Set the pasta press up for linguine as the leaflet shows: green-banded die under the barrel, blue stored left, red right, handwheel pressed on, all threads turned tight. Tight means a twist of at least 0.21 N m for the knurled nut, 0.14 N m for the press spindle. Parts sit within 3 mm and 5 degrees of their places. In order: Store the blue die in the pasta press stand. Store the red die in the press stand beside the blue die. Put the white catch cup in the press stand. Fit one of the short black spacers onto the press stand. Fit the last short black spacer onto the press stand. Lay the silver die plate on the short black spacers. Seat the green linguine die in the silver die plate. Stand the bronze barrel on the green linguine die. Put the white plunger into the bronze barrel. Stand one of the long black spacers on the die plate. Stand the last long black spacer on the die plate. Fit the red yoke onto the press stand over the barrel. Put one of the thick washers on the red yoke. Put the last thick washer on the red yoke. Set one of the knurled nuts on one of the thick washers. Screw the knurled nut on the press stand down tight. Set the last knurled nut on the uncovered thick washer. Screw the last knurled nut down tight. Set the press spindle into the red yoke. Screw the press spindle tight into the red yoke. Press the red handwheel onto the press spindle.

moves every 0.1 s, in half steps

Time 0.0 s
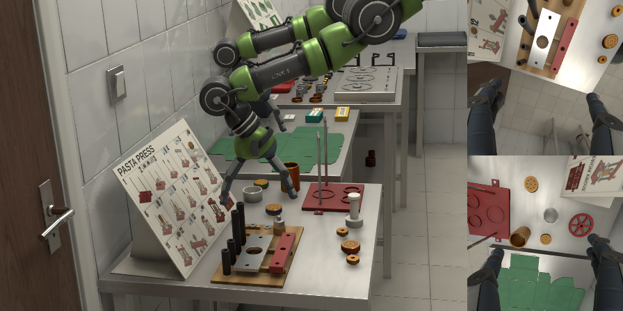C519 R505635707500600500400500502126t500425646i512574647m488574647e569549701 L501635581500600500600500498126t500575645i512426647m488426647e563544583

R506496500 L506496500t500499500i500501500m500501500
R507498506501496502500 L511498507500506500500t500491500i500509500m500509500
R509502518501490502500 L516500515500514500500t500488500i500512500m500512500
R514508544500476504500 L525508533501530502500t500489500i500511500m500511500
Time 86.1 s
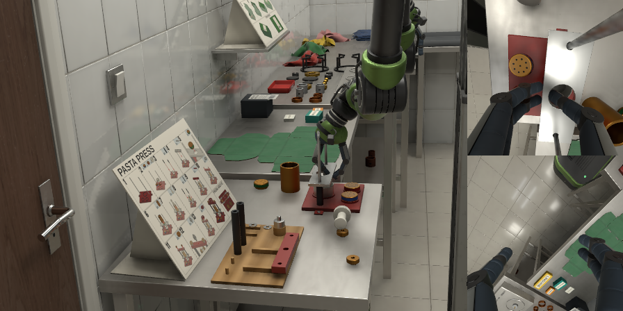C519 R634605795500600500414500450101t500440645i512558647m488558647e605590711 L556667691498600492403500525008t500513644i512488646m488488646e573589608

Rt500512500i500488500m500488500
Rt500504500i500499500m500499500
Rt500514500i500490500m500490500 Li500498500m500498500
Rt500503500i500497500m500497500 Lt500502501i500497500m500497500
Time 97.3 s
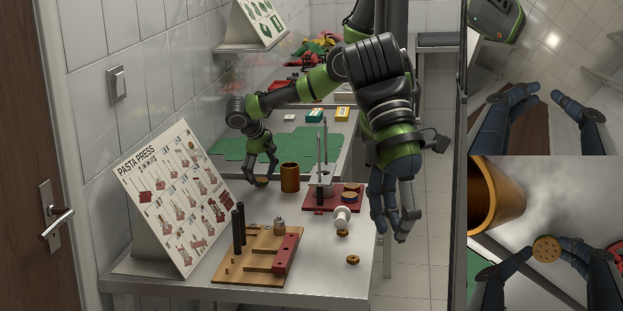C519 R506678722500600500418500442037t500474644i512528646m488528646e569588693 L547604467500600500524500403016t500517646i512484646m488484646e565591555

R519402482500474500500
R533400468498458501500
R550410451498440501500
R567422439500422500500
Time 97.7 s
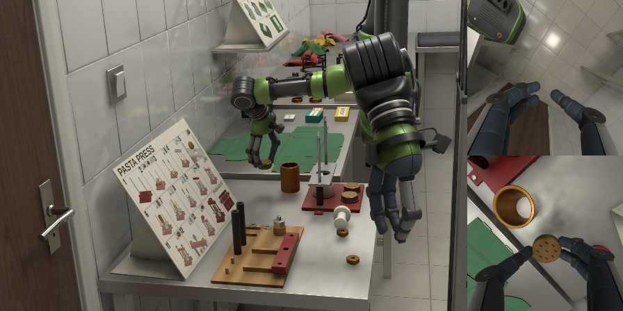C519 R511662718500600500433500426037t500474644i512528646m488528646e582592688 L547604467500600500524500403016t500517646i512484646m488484646e565591555

R577442433502416499500
R586464433504422499500
R598488436502426499500
R615508437500426500500
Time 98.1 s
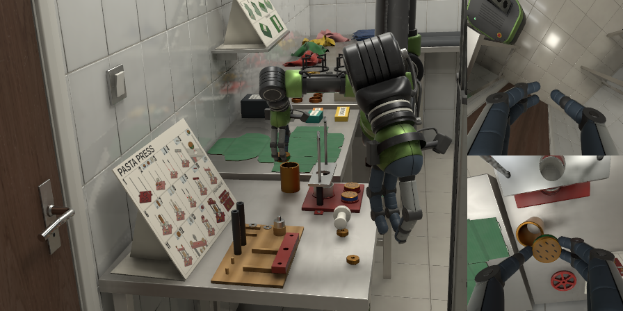C519 R524655706500600501474501404037t500474644i512528646m488528646e606594685 L547604466500600500524500403016t500517646i512484646m488484646e565591555

R624518438496426501500
R621520442496430501500
R599516452498440501500
R572512464500456500500
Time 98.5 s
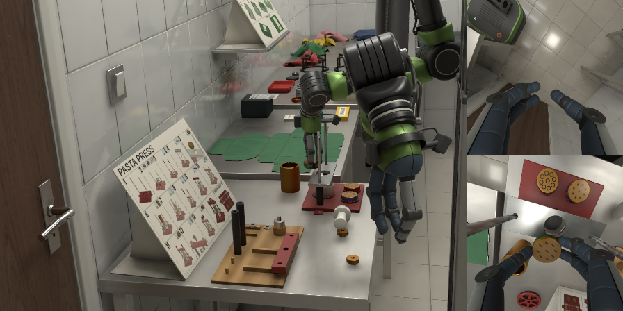C519 R544658696500600500515500401037t500474644i512528646m488528646e631589688 L547604467500600500524500403016t500517646i512484646m488484646e565591555

R541508478500474500500
R519504489
hold
hold
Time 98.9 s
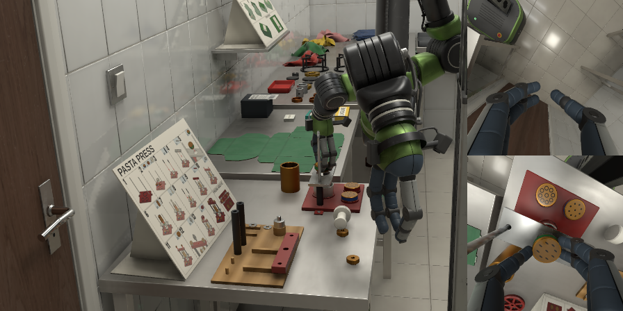C519 R549659693500600501526501403037t500474644i512528646m488528646e637586692 L547604467500600500524500403016t500517646i512484646m488484646e565591555

hold
hold
R503502503500498500500
R503506503
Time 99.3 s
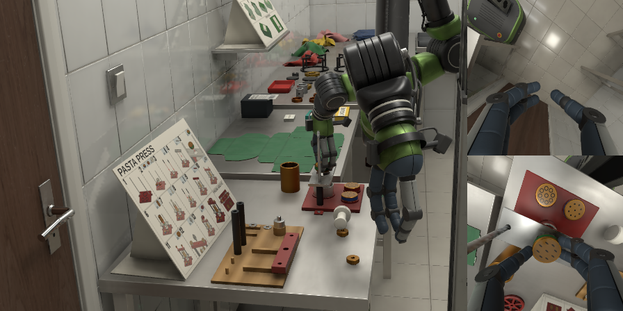C519 R550660693500600501526501404037t500474644i512528646m488528646e637586692 L547604467500600500524500403016t500517646i512484646m488484646e565591555

R503510503
R503512503
R501514502
R501514502
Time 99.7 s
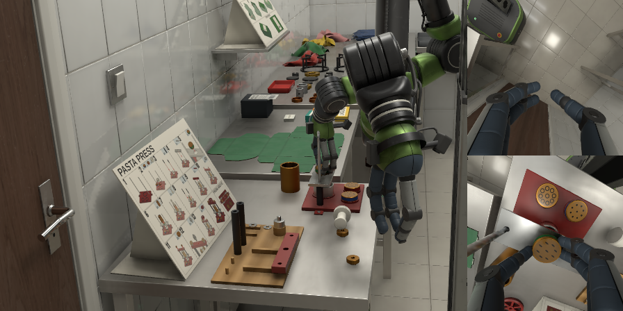C519 R550662693500600501527501404037t500474644i512528646m488528646e637586692 L547604467500600500524500403016t500517646i512484646m488484646e565591555

R501510502
hold
hold
R503502501t500515496i500486496m500486496
Rt500505499i500495499m500495499
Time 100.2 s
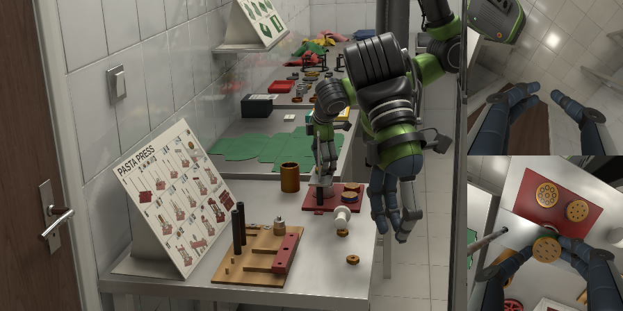C519 R550663693500600500527500404037t500474644i512528646m488528646e637586691 L547604466500600500524500403016t500517646i512484646m488484646e565591555

Rt500499500i500501500m500501500
Rt500498500i500502500m500502500
R501502502t500498499i500504500m500504500
Rt500497499i500505500m500505500
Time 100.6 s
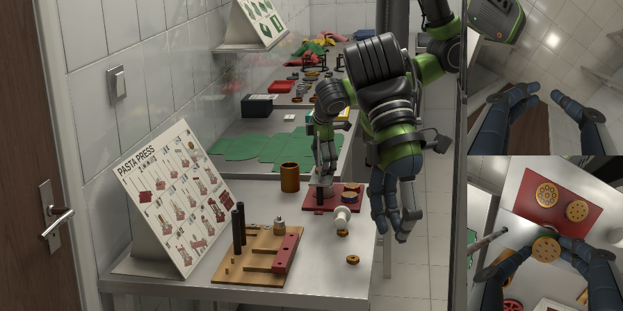C519 R550663693500600500527500404042t500471645i512529646m488530646e637586691 L547604466500600500524500403016t500517646i512484646m488484646e565591555

Rt500487500i500514500m500514500
Rt500480501i500523500m500523500
Rt500483501i500524499m500524499
Ri500520499m500521499
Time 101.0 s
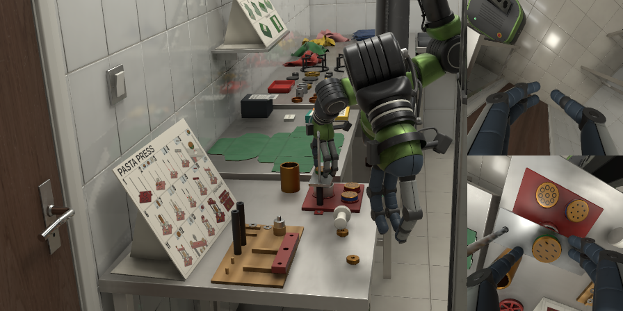C519 R550663693500600500527500404077t500454645i512548647m488548646e637586691 L547604467500600500524500403016t500517646i512484646m488484646e565591555

Ri500510499m500513498
Ri500497500m500507499
Ri500492501m500496501
Rm500490501
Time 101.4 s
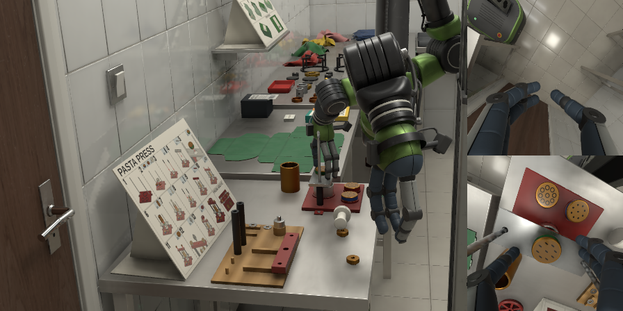C519 R550663693500600501527501404088t500451645i512553646m488559645e637586692 L547604466500600500524500403016t500517646i512484646m488484646e565591555

Rm500490501
Rm500491501
R501498502m500493501
R501488502i500499500m500494501
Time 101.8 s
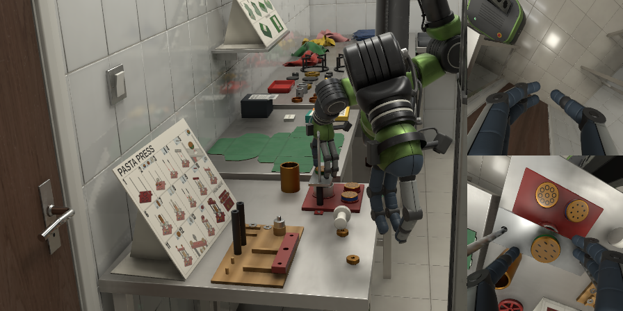C519 R550663693500600500527500404082t500451645i512549647m488550646e637586691 L547604466500600500524500403016t500517646i512484646m488484646e565591555

R501474502
R499460503m500499500
R495452508m500501500
R478448532504498500500m500502500
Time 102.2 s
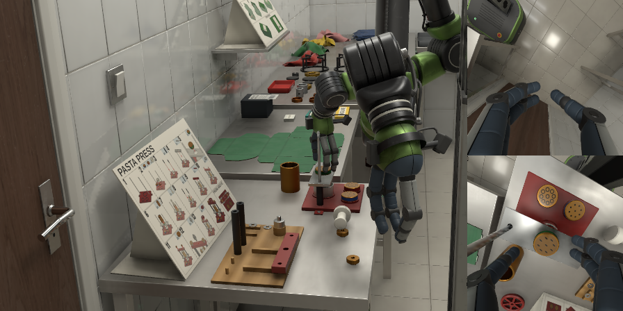C519 R549657694500600501527501404080t500451645i512549647m488547647e638586691 L547604467500600500524500403016t500517646i512484646m488484646e565591555

R457448557507496502500
R442452567507498502500
R436460563
R438480557497496499500
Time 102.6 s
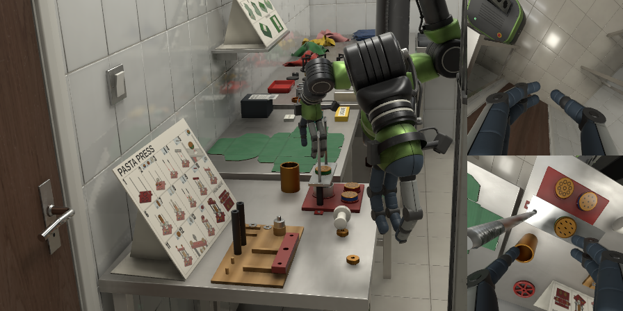C519 R541649703499600504528504404080t500451645i512549647m488548647e632588685 L547604466500600500524500403016t500517646i512484646m488484646e565591555

R444502555490492497500
R447530552490494497500
R449550547494500500500
R458552535498506501500
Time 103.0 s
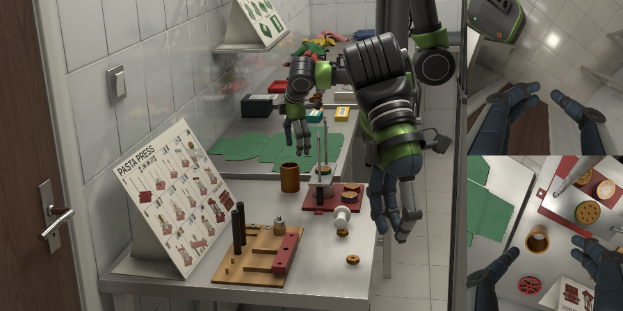C519 R531652711501600499531498405080t500451645i512549647m488548647e621591681 L547604466500600500524500403016t500517646i512484646m488484646e565591555

R471544524503510501500
R485526512
hold
hold
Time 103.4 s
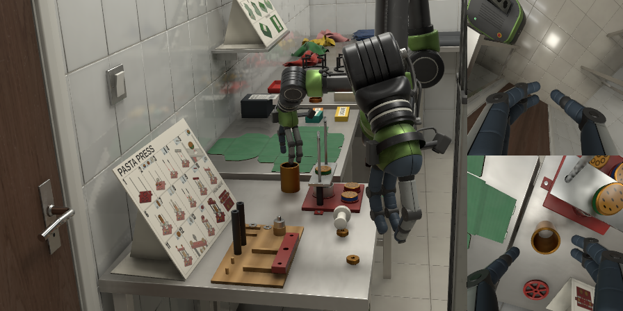C519 R527658714501600500527499404080t500451645i512549647m488548647e616592682 L547604467500600500524500403016t500517646i512484646m488484646e565591555

R503500501501500502500
hold
hold
hold
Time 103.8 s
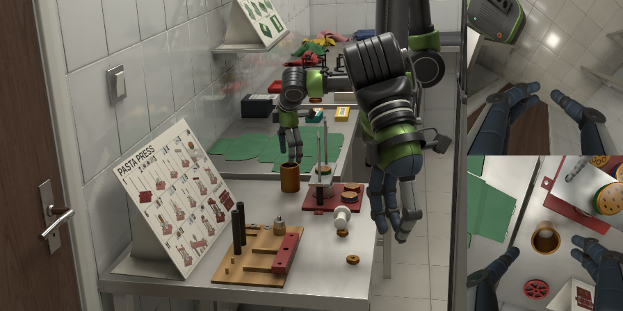C519 R527658714500600500527500404080t500451645i512549647m488548647e616592682 L547604467500600500524500403016t500517646i512484646m488484646e565591555

R501512502t500505500i500495500m500496500
R502524499
R502538499t500505500i500495500m500496500
R503546501t500505500i500495500m500495500
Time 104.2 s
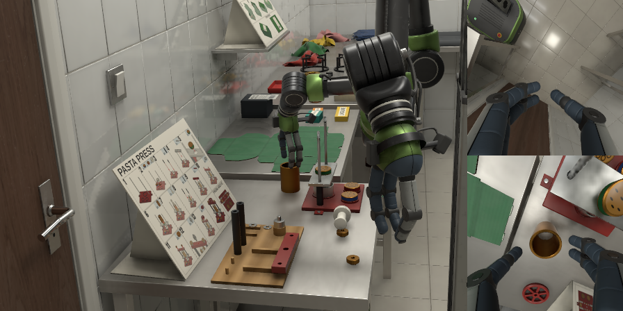C519 R527663714500600500527500404072t500455645i512544647m488544647e616593682 L547604467500600500524500403016t500517646i512484646m488484646e565591555

R501546502t500505500i500495500m500495500
R501540502500502500500t500505500i500495500m500495500
Rt500505500i500495500m500495500
R503512501t500505500i500495500m500495500
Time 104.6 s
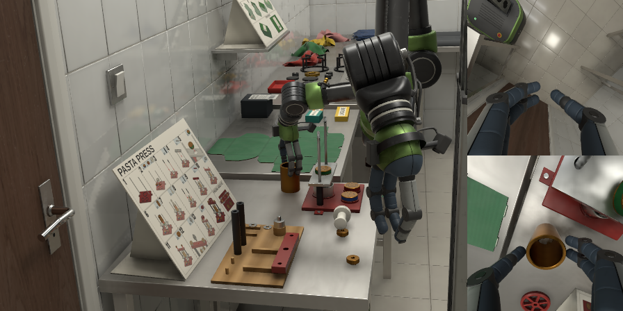C519 R527669714500600500526500403060t500461645i512539647m488539647e614593682 L547604467500600500524500403016t500517646i512484646m488484646e565591555

Rt500505500i500495500m500495500
Rt500505500i500495500m500495500
Rt500505500i500495500m500495500
Rt500505500i500495500m500495500
Rt500507499i500495499m500495499
Rt500521494i500484496m500484496
R503492501t500534487i500474492m500473492
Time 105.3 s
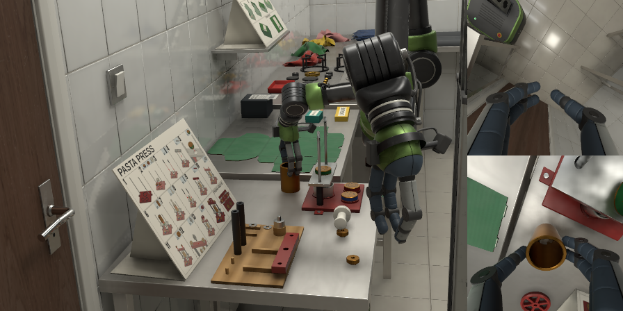C519 R527669714500600500526500403050t500467645i512533647m488534647e614593682 L547604466500600500524500403016t500517646i512484646m488484646e565591555

R501478502t500537484i500471491m500471491
R503452497i500470491m500469491
R507422491497498499500m500469490
R522398474495496498500
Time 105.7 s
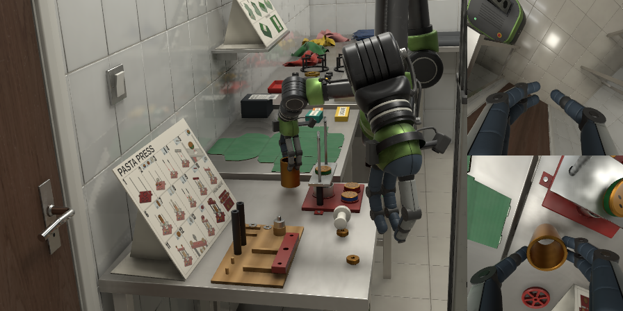C519 R528663714500600500526500403047t500469644i512533646m488534647e616593682 L547604467500600500524500403016t500517646i512484646m488484646e565591555

R537388456493496498500i500469490
R555396443497496499500
R568416436503498501500
R574442436507498502500
